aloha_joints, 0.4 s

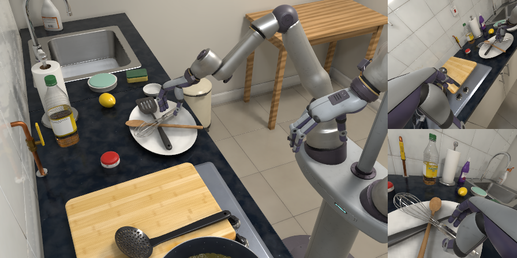R joints 21 15 115 -95 17 116, 551 -471 969, 28 19 -94, 63 -78 3, 38, tips 17 24 136, 25 79 138, 6 78 138, -14 78 134. L joints -46 -1 96 -30 66 26, 382 119 1219, 0 0 -100, -93 37 0, 106, tips 17 12 136, 28 -115 137, 6 -116 138, -18 -116 134. Camera 943 616 1810, -32 -71 -63, -91 42 -1
[-0.805, -0.019, 1.671, -0.515, 1.151, 0.456, 1.00, 0.017, 0.012, 0.136, 0.028, -0.115, 0.137, 0.006, -0.116, 0.138, -0.018, -0.116, 0.134, 0.368, 0.256, 2.000, -1.666, 0.302, 2.026, 0.36, 0.017, 0.024, 0.136, 0.025, 0.079, 0.138, 0.006, 0.078, 0.138, -0.014, 0.078, 0.134]

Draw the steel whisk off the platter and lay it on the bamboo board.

[-0.805, -0.020, 1.671, -0.515, 1.152, 0.456, 1.00, 0.017, 0.012, 0.136, 0.028, -0.115, 0.137, 0.005, -0.116, 0.138, -0.018, -0.116, 0.134, 0.399, 0.289, 2.004, -1.820, 0.285, 2.168, 0.25, 0.017, 0.028, 0.136, 0.025, 0.073, 0.138, 0.005, 0.070, 0.138, -0.013, 0.068, 0.134]
